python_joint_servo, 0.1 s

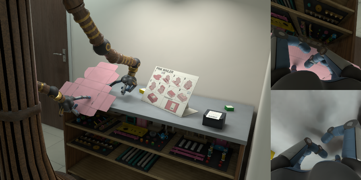R joints 7 34 -5 40 19 -80 -110, 732 -221 847, -7 28 -96, -20 94 29, 86, tips 0 35 122, 34 0 132, 0 140 160, -34 0 132. L joints 4 -23 -27 79 -53 -21 32, 437 22 747, 70 -10 -71, -60 46 -66, 87, tips 0 -35 122, 34 0 132, 0 -141 160, -34 0 132. Torso joints 642. Base. Camera -819 -1173 1447, 84 46 -29, 49 -87 4
right.servo_j([0.119, 0.596, -0.079, 0.698, 0.328, -1.388, -1.914])
right.gripper.move(0.086)
right.move_thumb(0.000, 0.035, 0.122)
right.move_index(0.034, 0.000, 0.132)
right.move_middle(0.000, 0.140, 0.160)
right.move_ring(-0.034, 0.000, 0.132)
left.servo_j([0.070, -0.395, -0.475, 1.383, -0.931, -0.364, 0.559])
left.gripper.move(0.087)
left.move_thumb(0.000, -0.035, 0.122)
left.move_index(0.034, 0.000, 0.132)
left.move_middle(0.000, -0.141, 0.160)
left.move_ring(-0.034, 0.000, 0.132)
torso.move(0.642)
base.move(0.000, 0.000, 0.000)

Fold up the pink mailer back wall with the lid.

right.servo_j([0.106, 0.609, -0.084, 0.692, 0.343, -1.404, -1.941])
right.move_thumb(0.000, 0.035, 0.123)
left.servo_j([0.051, -0.392, -0.467, 1.389, -0.897, -0.378, 0.537])
left.gripper.move(0.084)
left.move_middle(0.000, -0.140, 0.160)
left.move_ring(-0.035, 0.000, 0.132)
